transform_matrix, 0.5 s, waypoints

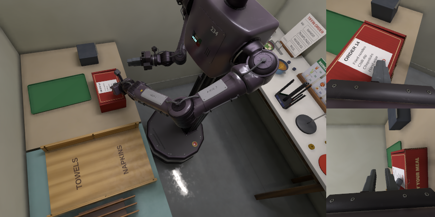R 314 -279 191, 89 -42 -20, -20 4 -98, 20. L 426 -232 102, 13 -70 -70, -98 -17 0, 0. Base. Camera 649 407 1077, -35 -35 -87, -85 50 15
right matrix: -0.417 -0.201 0.886 0.314 -0.907 0.038 -0.418 -0.279 0.051 -0.979 -0.198 0.191; gripper: 0.020
left matrix: 0.120 -0.985 0.126 0.426 -0.693 -0.174 -0.700 -0.232 0.711 -0.004 -0.703 0.102; gripper: 0.000
base: 0.000 0.000 0.000

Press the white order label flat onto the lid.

right matrix: -0.418 -0.205 0.885 0.314 -0.907 0.035 -0.420 -0.280 0.055 -0.978 -0.201 0.200; gripper: 0.045
left matrix: 0.115 -0.986 0.118 0.427 -0.699 -0.165 -0.696 -0.198 0.706 -0.002 -0.708 0.143; gripper: 0.020
